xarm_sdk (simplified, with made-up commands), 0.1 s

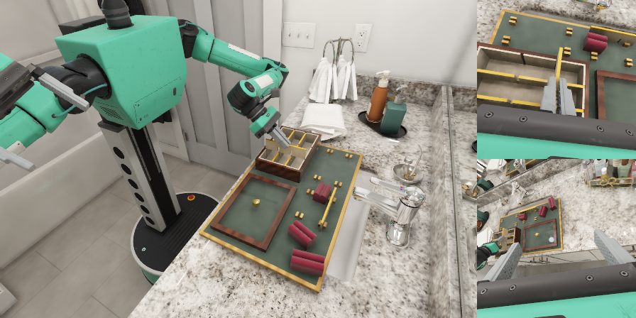R 403 -437 404, 71 27 -65, 9 -95 -31, 110. L 586 69 102, 74 0 -67, 0 -100 0, 4. Base. Camera 822 -574 599, -43 65 -63, 86 50 -7
right.set_servo_cartesian([403.3, -436.9, 404.5, -154.7, -44.1, -13.0])
right.set_gripper_position(850)
left.set_servo_cartesian([585.7, 69.3, 101.9, -179.8, -47.7, -0.1])
left.set_gripper_position(27)
base.move(0.0, 0.0, 0.0)

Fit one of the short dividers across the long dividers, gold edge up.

right.set_servo_cartesian([402.9, -436.8, 404.5, -154.7, -44.2, -13.0])
left.set_servo_cartesian([585.0, 69.4, 96.1, -179.8, -47.6, -0.2])
left.set_gripper_position(0)
base.move(-0.1, 0.2, 0.0)
